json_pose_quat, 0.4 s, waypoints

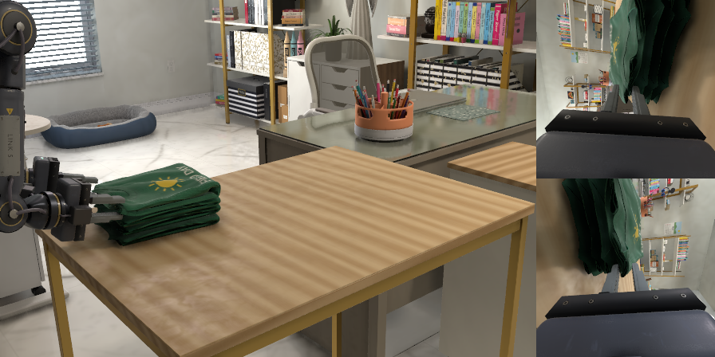R 486 -86 85, 95 19 -25, 25 0 97, 23. L 481 66 85, 96 -13 -24, -25 -2 -97, 23. Base. Camera 139 -1238 531, 49 81 -32, 85 -53 -3
{"right": {"position": [0.486, -0.086, 0.085], "rotation": [0.377, 0.515, 0.598, 0.484], "gripper": 0.023}, "left": {"position": [0.481, 0.066, 0.085], "rotation": [0.393, -0.535, 0.578, -0.474], "gripper": 0.023}, "base": [0.000, 0.000, 0.000]}

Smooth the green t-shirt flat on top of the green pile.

{"right": {"position": [0.454, -0.087, 0.102], "rotation": [0.358, 0.532, 0.608, 0.467]}, "left": {"position": [0.448, 0.065, 0.101], "rotation": [0.373, -0.551, 0.592, -0.455]}}
